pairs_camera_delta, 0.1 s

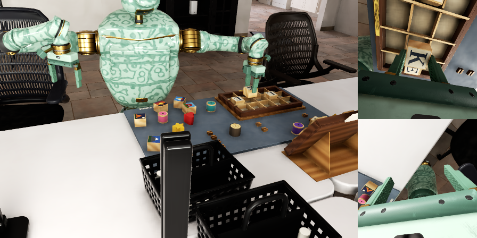R -448 -150 1234, -3 88 48, -93 -21 32, 110. L 337 -146 1452, -2 87 50, 37 47 -80, 47. Base. Camera 681, 3 -87 -49

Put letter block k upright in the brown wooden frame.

R: position x=+0 y=+0 z=+0 | L: position x=+0 y=+3 z=+1 rotation rx=-0.2 ry=+0.3 rz=+0.0 grip=-10 | base forward=+0 left=+0 turn_left=+0.0
